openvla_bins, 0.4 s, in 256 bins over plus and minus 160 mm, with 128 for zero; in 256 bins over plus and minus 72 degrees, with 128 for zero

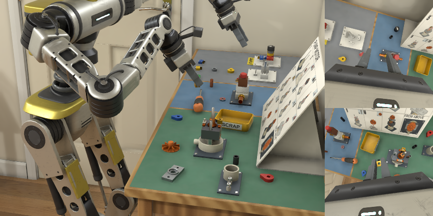R 103 -81 1544, 55 70 46, 21 41 -88, 13. L 294 -242 1887, 52 81 25, -21 41 -89, 44. Base. Camera 753, 1 -91 -42

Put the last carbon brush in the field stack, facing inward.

136 145 96 128 152 139 0 128 128 128 128 128 128 101 128 128 128
